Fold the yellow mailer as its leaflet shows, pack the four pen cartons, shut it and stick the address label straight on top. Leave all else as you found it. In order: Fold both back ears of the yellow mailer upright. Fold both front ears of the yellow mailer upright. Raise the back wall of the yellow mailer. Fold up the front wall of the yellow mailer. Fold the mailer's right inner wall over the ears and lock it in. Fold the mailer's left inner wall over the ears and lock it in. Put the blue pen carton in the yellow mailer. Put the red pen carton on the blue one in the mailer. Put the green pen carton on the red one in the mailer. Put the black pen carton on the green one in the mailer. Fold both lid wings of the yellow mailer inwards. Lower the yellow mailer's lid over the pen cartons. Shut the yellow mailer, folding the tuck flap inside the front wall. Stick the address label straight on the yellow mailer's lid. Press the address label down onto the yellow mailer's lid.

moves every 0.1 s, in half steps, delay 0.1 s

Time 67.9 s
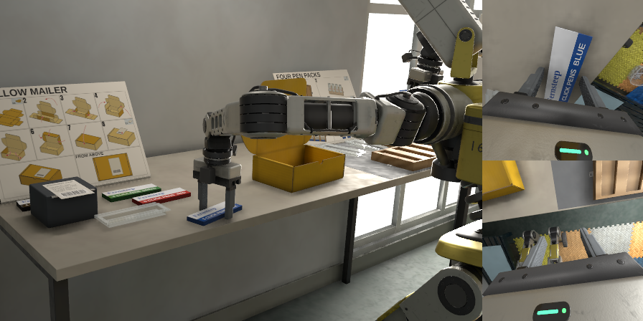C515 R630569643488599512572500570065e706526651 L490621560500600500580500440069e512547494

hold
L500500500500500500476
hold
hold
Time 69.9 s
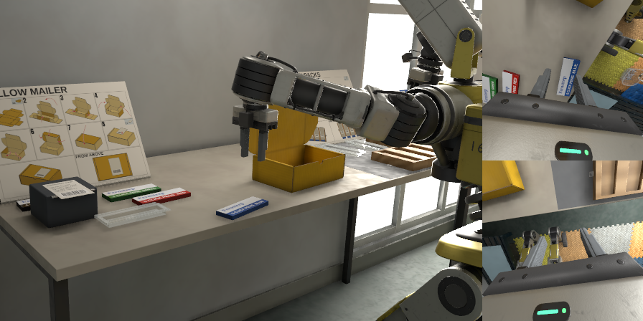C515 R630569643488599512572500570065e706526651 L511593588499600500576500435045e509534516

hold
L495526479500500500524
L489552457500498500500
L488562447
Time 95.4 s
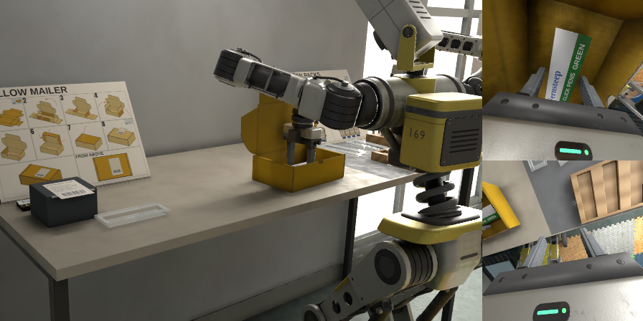C515 R627569670490599514583500556065e703526664 L548614642499600500568500426066e497536597

L500490500
L503452495
L506414489500500500497
L500406472
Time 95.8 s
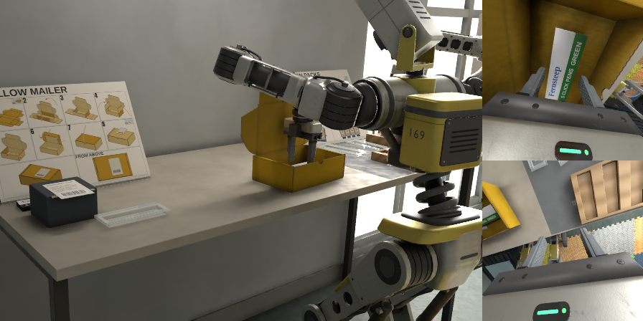C515 R627569670490599514583500556065e703526664 L549604641499600500568500426063e496532595

L486418452
L470450428496500503500
L455480410491502508500e473490421
L442496406489502510500e474500413
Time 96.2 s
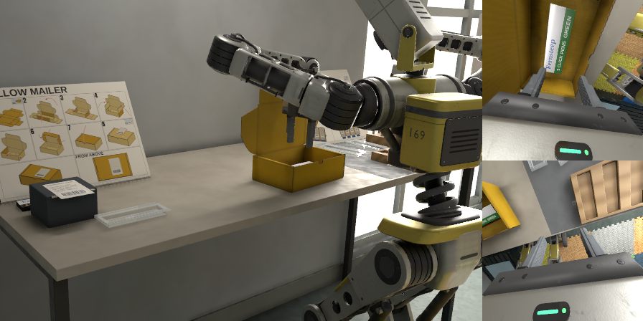C515 R627569670490599514583500556065e703527664 L543592626497600498567500426063e491527580

L435500409489502510500
L428502414489502510500
L423502421491502509500
L415502426492502511500
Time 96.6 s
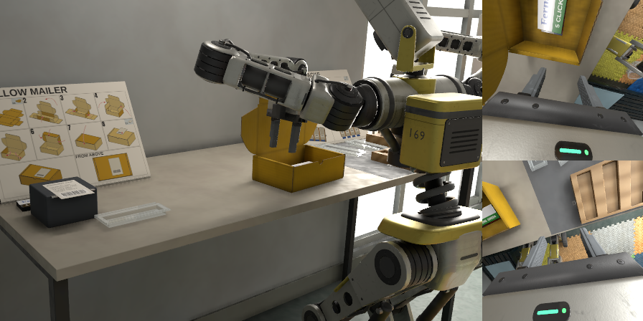C515 R627569670490599514583500556065e703527664 L528592608490599492566500425063e486532557

L408504434490502512500
L403508449489502510500
L395510466489502510500
L391512477490502512500
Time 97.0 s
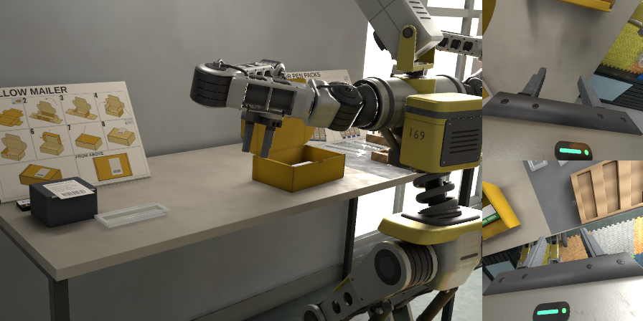C515 R627569670490599514583500556065e703527664 L507593597483598486565500424063e487543538

L388514484490502512500e509514468
L388516485490502512500e506508477
L389514487492502511500e504512485
L389514487492504511500
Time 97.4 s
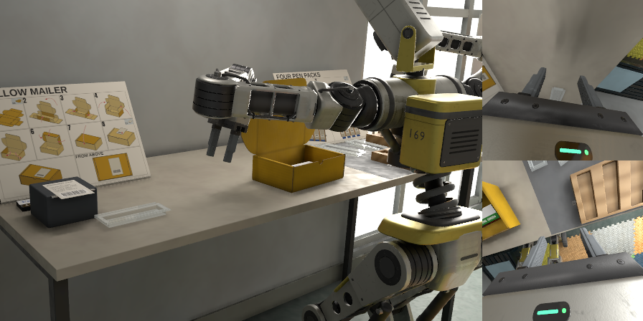C515 R627569670490599514583500556065e703527664 L483596593476595480564500423063e488546533

L387514488492504511500
L387514488492502513500
L389514487492502513500
L389514487492504511500
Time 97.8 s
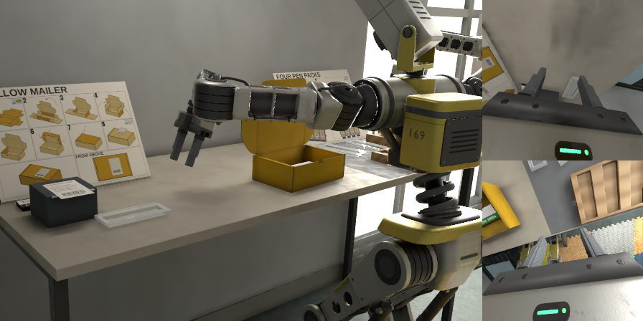C515 R627569670490599514583500556065e703527664 L459599591468591475562500422063e488547533

L387514488492504511500
L387514488492502511500
L389514487492502513500
L389512487492504513500e491486542
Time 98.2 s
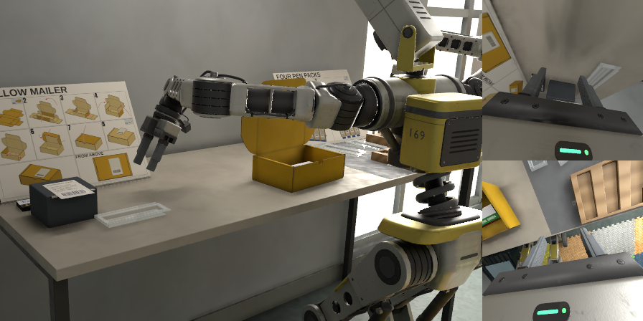C515 R627569670490599514583500556065e703527664 L435602588461587470561500421063e486546539

L389512487492504511500e490488550
L387510488492504513500e489504556
L395512487492504511500e489516560
L436508492495502509500e494510539
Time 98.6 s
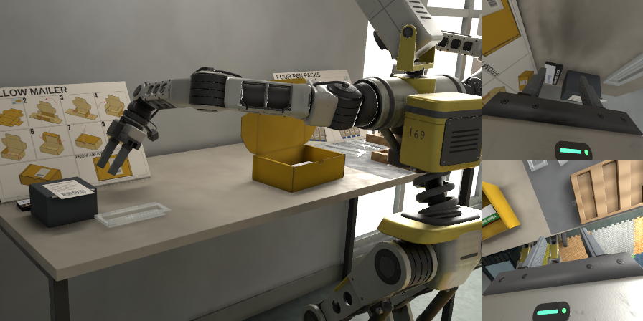C515 R627569670490599514583500556065e703526664 L411604585454582466559500419063e484546551

L477502498
L496498501498502502500
hold
hold
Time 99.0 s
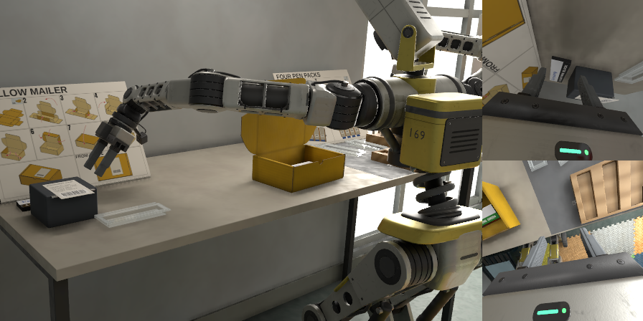C515 R627569670490599514583500556065e703526664 L408604585452581466558500419063e484546553

L484522490500498500500
L471542482
L465550481500498500500
L467546483
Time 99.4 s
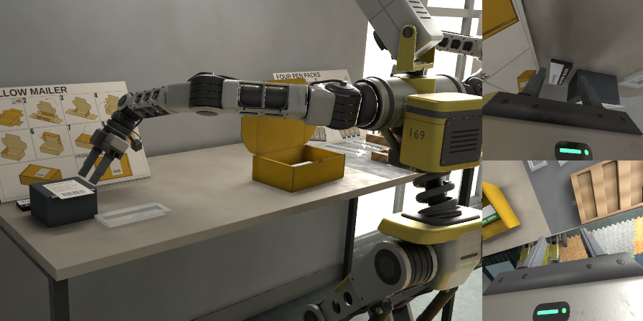C515 R627569670490599514583500556065e703526664 L403612582453581465560500420063e484549558

L471542482
L477538483
L486524490500500502500
hold
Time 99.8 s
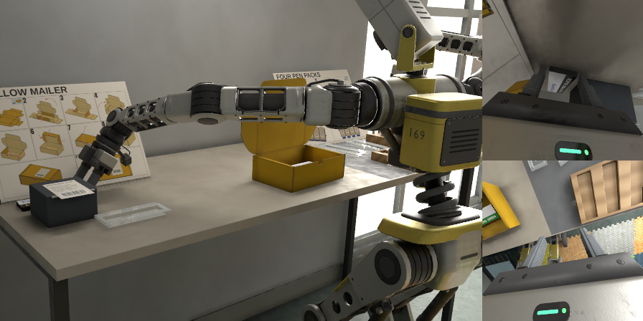C515 R627569670490599514583500556065e703526664 L398620579453581465560500420063e484555563

hold
hold
hold
L500500500500500500480
hold
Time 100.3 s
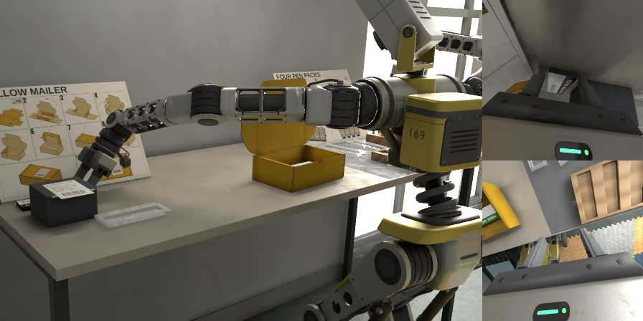C515 R627569670490599514583500556065e703526664 L398620579452581465560500420061e484555563

hold
hold
L509500507
L523500519
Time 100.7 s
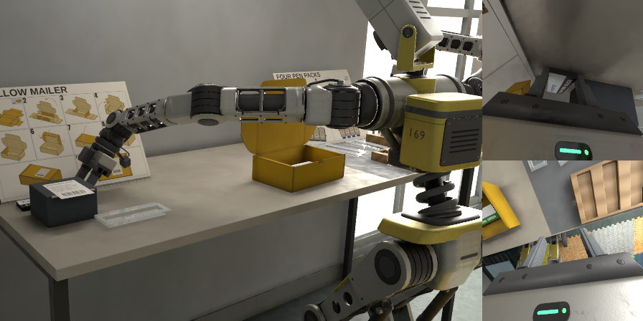C515 R627569670490599514583500556065e703526664 L399620580452580465560500420051e484554562

L544500533
L564500548
L578500558
L585500563
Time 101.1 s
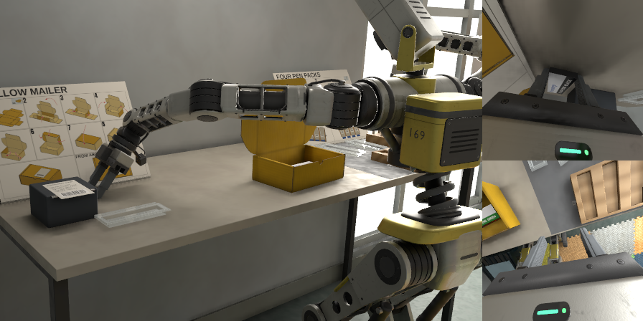C515 R627569670490599514583500556065e703526664 L412620590452580465560501420051e484551558

L578500558
L562500547
L541500530500498498513
L518500513
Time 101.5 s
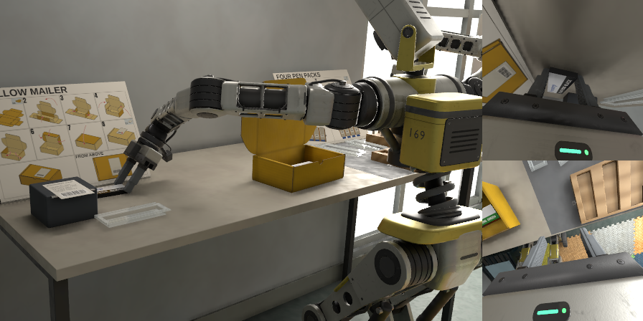C515 R627569670490599514583500556065e703526664 L426620600453580464560500420052e484550559

hold
hold
L491502495505500493500
L477502483514500484500
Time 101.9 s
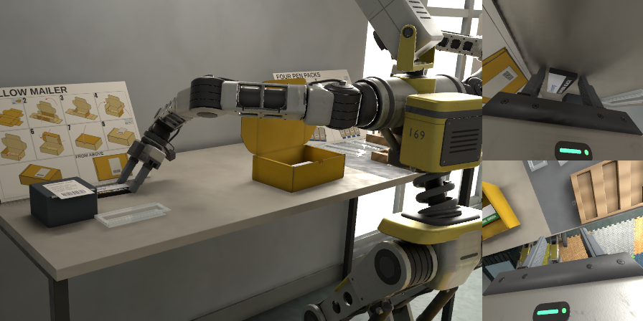C515 R627569670490599514583500556065e703526664 L426620600454582465560500420064e484550559

L465502473518500475500
L463500471520502473500
L463500473520502474500
L463500471520500474500
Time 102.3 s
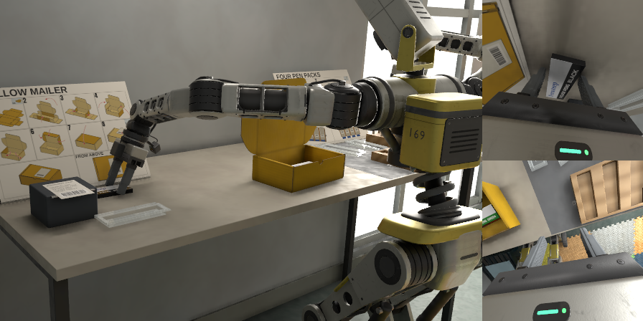C515 R627569670490599514583500556065e703526664 L418620594472593478560500420064e484551557

L473500480517500479500
L489504492
L498504498
hold
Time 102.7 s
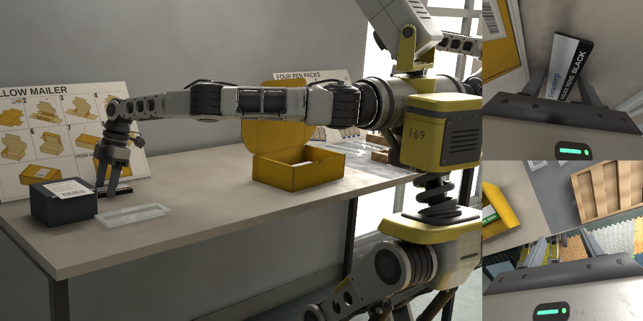C515 R627569670490599514583500556065e703526664 L414620591481597486560500420064e484553559

hold
hold
L500500500500500500477
hold
hold
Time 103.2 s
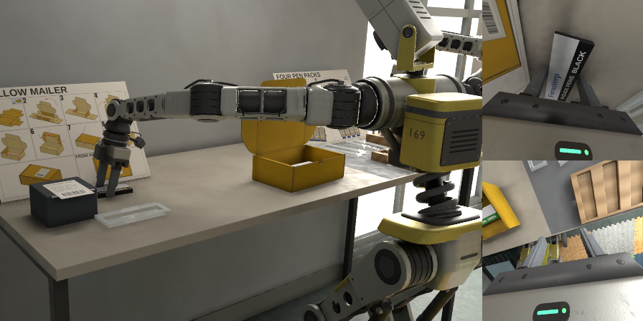C515 R627569670490599514583500556065e703526664 L414620591480597486560500420051e484553559

hold
L500476500
L500430500
L502398502e502456488
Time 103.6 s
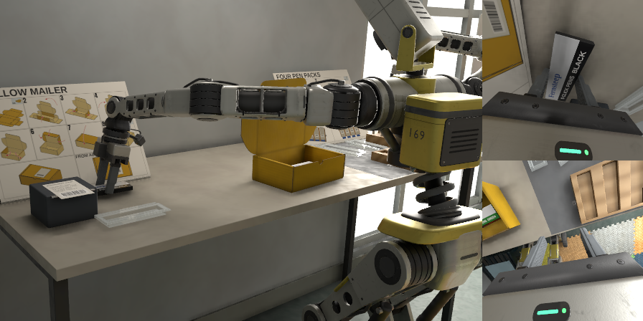C515 R627569670490599514583500556065e703526664 L414614591480597486560500420051e484550558

L508390501
L529408501
L559438503500498500500
L586464504
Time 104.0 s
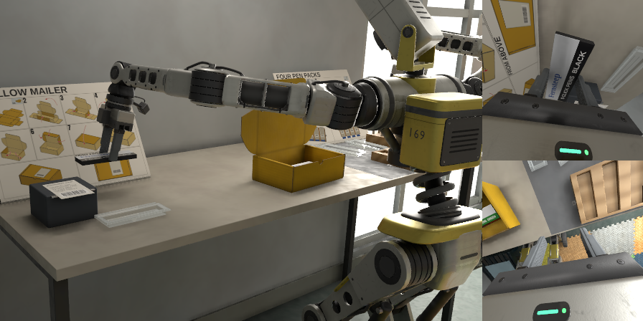C515 R627569670490599514583500556065e703526664 L421594592480597486560501420051e485543550

L602486506500498498500
L608498507500498498500
L610504507500496498500
L610504507
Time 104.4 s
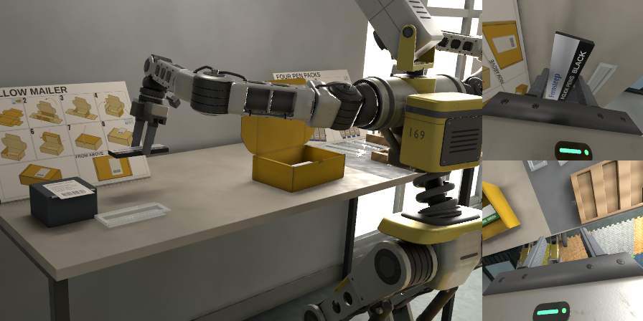C515 R627569670490599514583500556065e703526664 L444592593480597486562501421051e487546536

L612504506500498498500
L612502506500498498500
L612502506
L613504508500498498500
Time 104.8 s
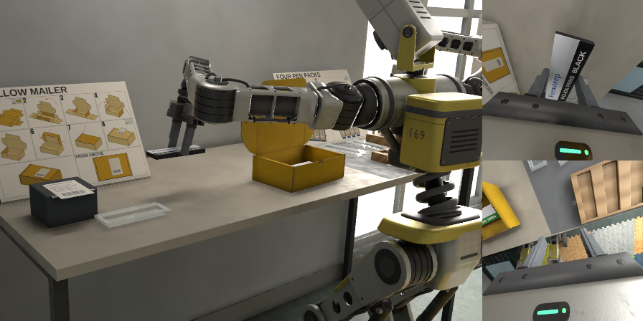C515 R627569670490599514583500556065e703526664 L468592594480597485562501422051e489548531

L611504509500496498500
L610504507
L612504506499498496500e496480523
L613504508499498496500
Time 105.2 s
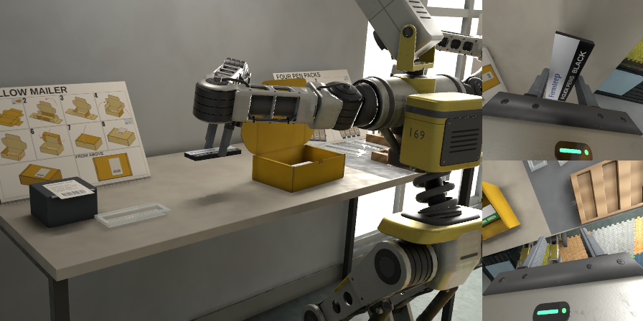C515 R627569670490599514583500556065e703526664 L492593596480597485564501423051e488546533

L613502510500496498500
L612504516
L606502532
L599502549499498496500
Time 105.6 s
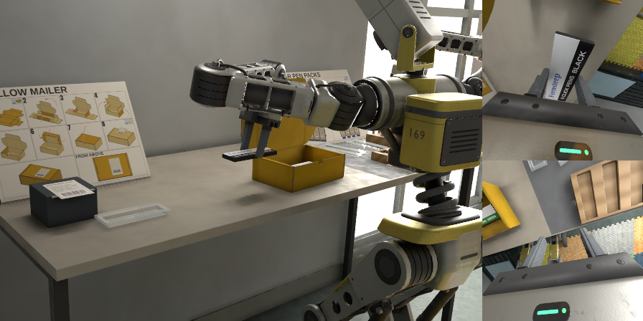C515 R627569670490599514583500556065e703526664 L516593600480597485565502424051e485538549

L593504562e511448632
L587502573500498498500
L580502580500496498500
L574504585
